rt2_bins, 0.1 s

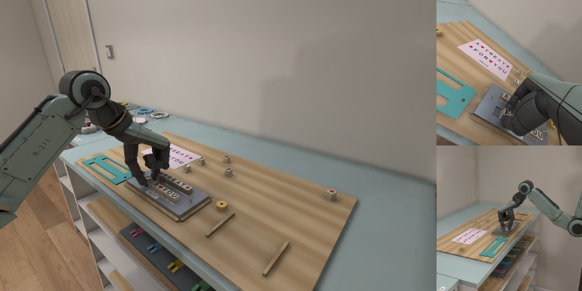R 322 382 909, -3 -7 -100, 63 77 -8, 4, tips 20 40 148, 21 72 150, 8 53 84, -13 50 75. Base. Camera 558 -117 1220, -9 91 -40, 100 10 -1

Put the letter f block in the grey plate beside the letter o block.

0 128 128 128 132 125 128 255 128 128 128 128 128 128 128 128 128 128 128 128 128 128 128
